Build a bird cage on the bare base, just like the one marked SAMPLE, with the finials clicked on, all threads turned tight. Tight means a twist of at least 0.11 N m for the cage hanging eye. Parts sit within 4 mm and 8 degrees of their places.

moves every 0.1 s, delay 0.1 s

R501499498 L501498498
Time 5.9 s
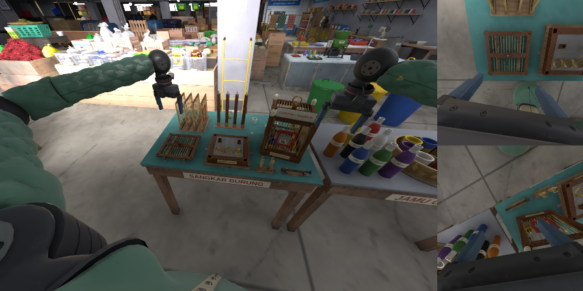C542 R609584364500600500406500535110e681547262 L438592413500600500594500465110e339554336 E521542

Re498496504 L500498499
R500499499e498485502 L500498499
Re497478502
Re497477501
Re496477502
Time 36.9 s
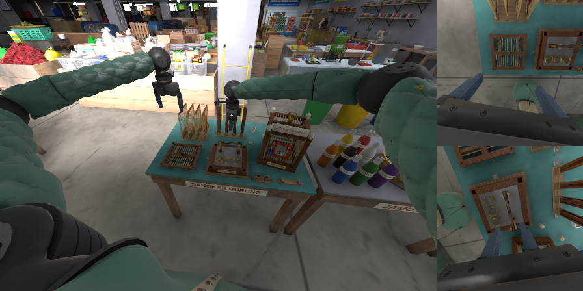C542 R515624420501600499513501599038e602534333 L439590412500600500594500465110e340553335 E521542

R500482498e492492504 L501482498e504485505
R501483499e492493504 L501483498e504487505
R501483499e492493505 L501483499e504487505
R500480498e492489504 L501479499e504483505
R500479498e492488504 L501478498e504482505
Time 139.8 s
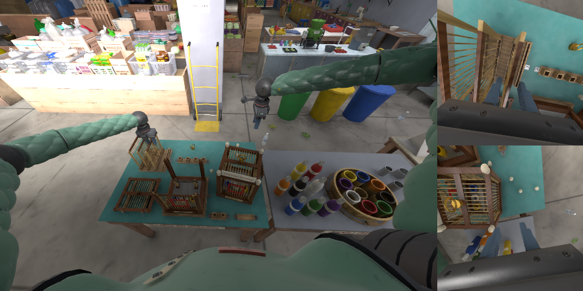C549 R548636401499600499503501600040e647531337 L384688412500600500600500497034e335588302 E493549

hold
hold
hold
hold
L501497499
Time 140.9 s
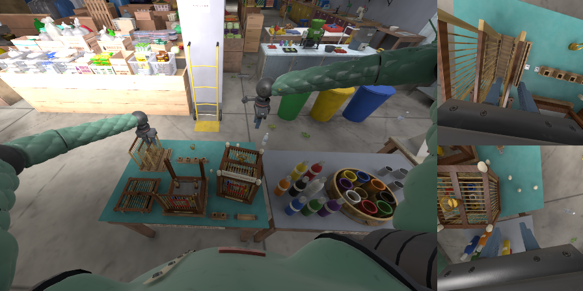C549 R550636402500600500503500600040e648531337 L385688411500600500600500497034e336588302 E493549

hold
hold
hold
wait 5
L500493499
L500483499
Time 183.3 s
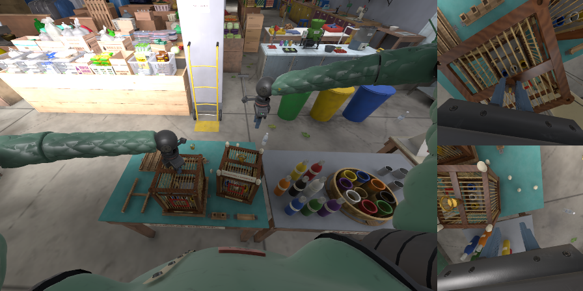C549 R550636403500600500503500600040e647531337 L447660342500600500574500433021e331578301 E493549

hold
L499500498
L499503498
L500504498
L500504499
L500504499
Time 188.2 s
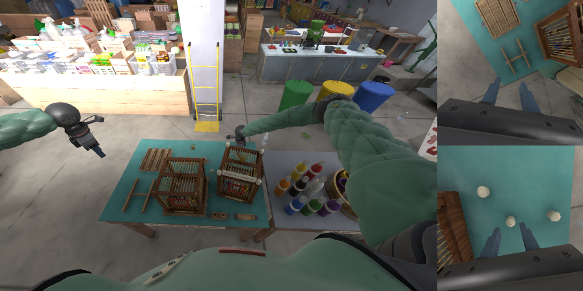C549 R535722422500600500503500600040e607581361 L362636351501600500574499433040e305558239 E493549

R501499499 L469502502
L486502501
L496500500
hold
hold
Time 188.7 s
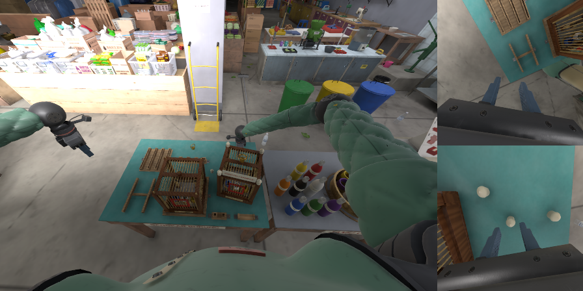C549 R536723422500600500503500600040e608581361 L347636352500600500574499433040e305557234 E493549

hold
hold
L502498498
L503498498
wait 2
R502506499
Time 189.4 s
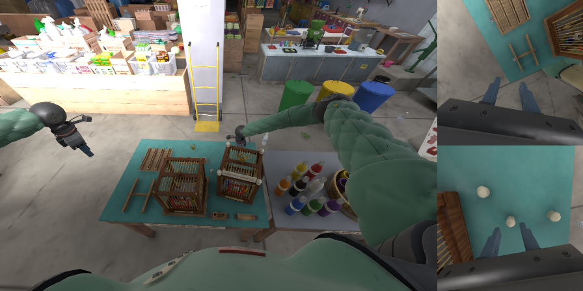C549 R535723422500600500503500600040e608581361 L348636352500600500574500433040e305557234 E493549

R502513500
R502518499
R501521499
R501519499
R501514499
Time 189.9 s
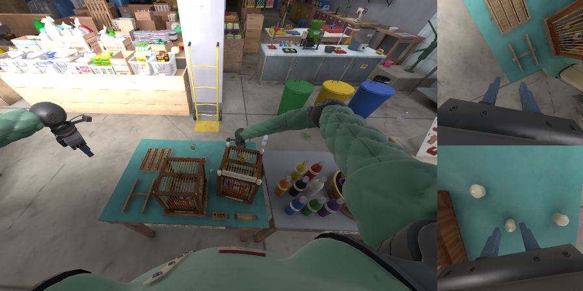C549 R536730422500600499503501600040e605587361 L348636352500600500574500433040e305557234 E493549

R501507499
hold
hold
hold
R501499499501500500460
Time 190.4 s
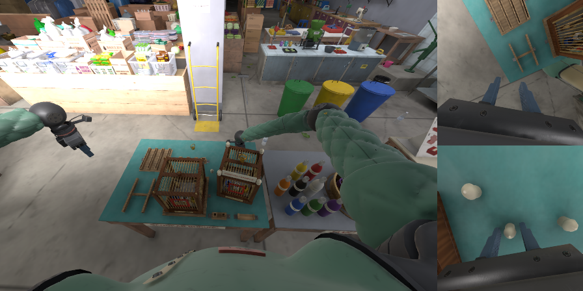C549 R536735422500600500503500600040e603590360 L348636352500600500574500433040e305557234 E493549

hold
hold
hold
hold
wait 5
R501493499
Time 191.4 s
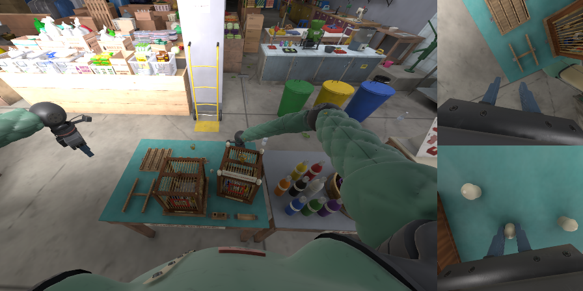C549 R536735422500600500503500600022e603590360 L348636352500600500574500433040e305557234 E493549

R501483499
R500469499
R498455499e507475504
R495445499e507469505
R490443498499500500500e504470505 Le502498510
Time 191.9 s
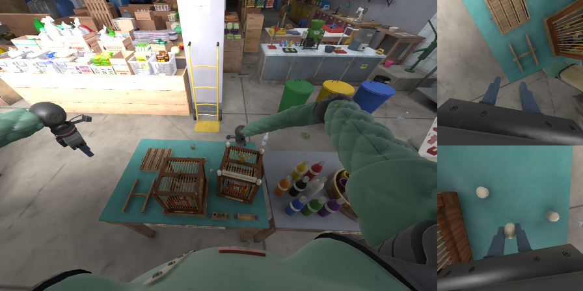C549 R535722422500600501503499600022e608581361 L348636352500600500574500433040e305557234 E493549

R486442498e502471504
R480443498e498472504
R475447496e490475507 L502498499
R470450494e487477507
R464453492e482479508
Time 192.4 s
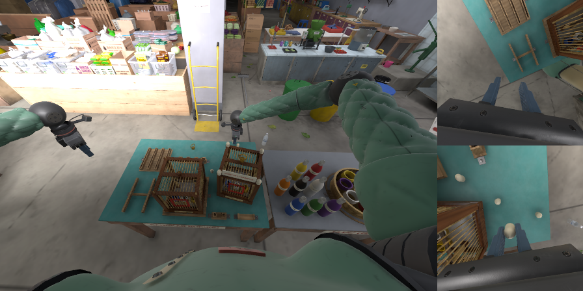C549 R524689421500600501503499600022e611562363 L348636352500600500574500433040e305556234 E493549

R461457489e476483510
R457462483e474484510
R456469479
R456474473
R457479467
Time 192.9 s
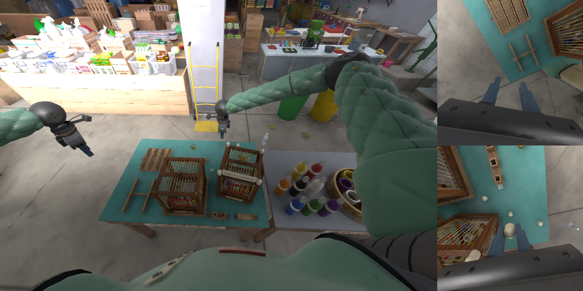C549 R501670413500600500503500600022e602550366 L348636352500600500574500433040e305556234 E493549

R461483462
R463484455e473493507
R470487451e474491506
R474488447
R480490446
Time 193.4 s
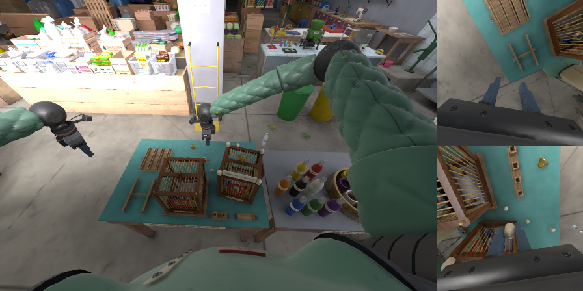C549 R483662393500600501503499600022e591543369 L348636352500600500574500433040e305556234 E493549

R485493448
R490498454
R495503468
R498504482
R500502493e491502502
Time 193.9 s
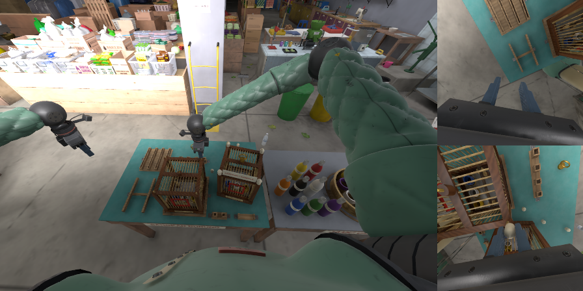C549 R475660368500600501503499600022e585542371 L348636352500600500574500433040e305556235 E493549

R501499498e493501501
hold
hold
R501499499
R502503499
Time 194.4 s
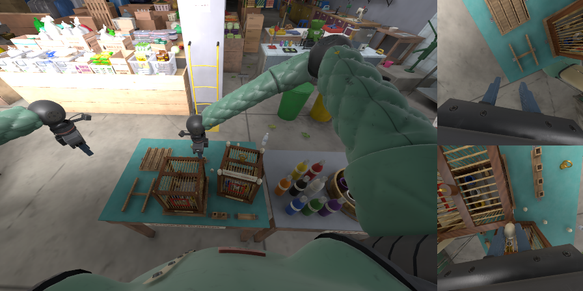C549 R475660367500600500503500600022e584541370 L348635352500600500574500433040e305556234 E493549

R502504499
R502504499
R501505499
R501505499
R501504499
